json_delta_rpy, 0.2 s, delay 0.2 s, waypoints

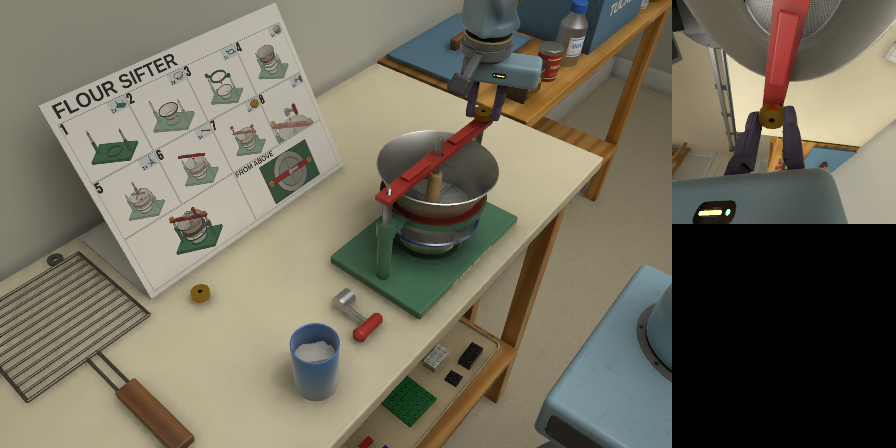R 467 -21 1014, 0 0 -100, 91 41 0, 25. Camera 101 701 1509, 49 -55 -68, -75 -66 0

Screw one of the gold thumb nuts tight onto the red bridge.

{"arm": {"position": {"x": -0.5, "y": -8.3, "z": 0.0}, "rotation": {"roll": 0.6, "pitch": 0.2, "yaw": -50.6}, "grip": 0.01}}
